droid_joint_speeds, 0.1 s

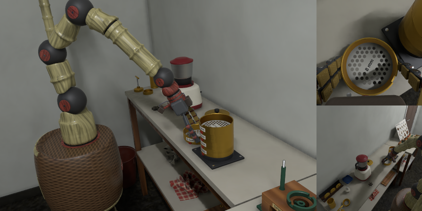R joints 25 -11 48 100 13 18 -20, 544 -216 24, 42 -12 -90, -28 -96 -1, 119. Torso joints 98. Base. Camera 262 -1224 574, 12 92 -36, 98 -17 -10

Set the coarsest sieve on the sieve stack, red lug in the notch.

[-0.05, -0.05, -0.19, 0.07, -0.30, 0.15, 0.41, 0.21, 0.000, 0.000, 0.000, 0.00]
